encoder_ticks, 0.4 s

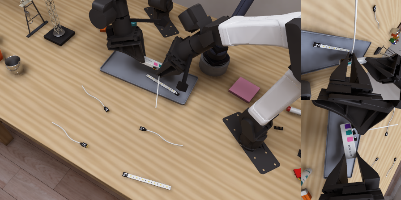R joints 35 1 114 55 72 64, 247 -58 93, -4 34 -94, 47 84 28, 31. L joints 77 -10 135 21 109 -61, 221 15 76, 43 -44 -79, 59 -52 61, 11. Camera 505 520 741, -26 -52 -81, -91 42 2
2449,2062,3348,2669,2871,2780,31,2922,1933,3587,2289,3287,1353,11

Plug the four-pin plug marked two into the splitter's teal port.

2449,2062,3348,2668,2872,2781,21,2926,1933,3594,2274,3287,1350,1
